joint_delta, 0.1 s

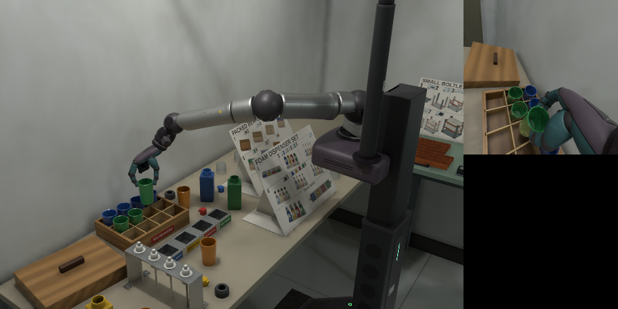R joints -60 82 -57 45 -88 -46 143, 587 545 185, -13 12 -98, 70 72 0, 46, tips 16 17 124, 24 77 125, 6 77 125, -11 43 56, -22 42 51. Torso joints 879. Base. Camera -648 1510 1026, 59 -69 -43, -76 -65 0

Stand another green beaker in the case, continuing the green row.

R497514505503507518487486t501516497i499491499m500492498r500500500l500500500 B500500500
